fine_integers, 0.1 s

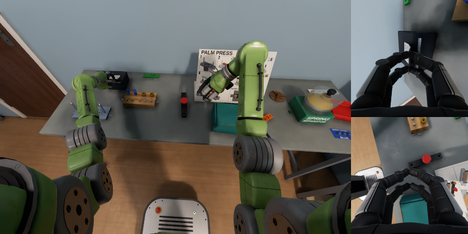R 575 -94 213, 13 48 -87, 97 -26 0, 0, tips 18 -7 146, 18 6 146, -18 7 146, -18 -6 146. L 787 444 106, 83 -2 -56, -56 1 -83, 0, tips 19 5 146, 18 -6 146, -18 -6 146, -18 5 145. Base. Head 3 54. Camera 107 5 685, 58 3 -81, 5 -100 0
57464,-9384,21300,-21972,-16823,-5860,0,1846,-655,14567,1842,646,14588,-1842,705,14574,-1842,-594,14577,78651,44366,10557,-16232,16532,-8757,0,1856,499,14558,1842,-627,14633,-1842,-633,14557,-1842,532,14484,0,0,0,520,9495

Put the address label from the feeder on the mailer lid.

57425,-9398,21326,-21963,-16819,-5874,34,1846,-442,14424,1842,308,14438,-1842,392,14438,-1842,-279,14447,79688,44396,13011,-16237,16522,-8745,0,1854,-515,14084,1842,1070,13723,-1842,856,13779,-1842,-765,13873,-8,-3,4,499,9503
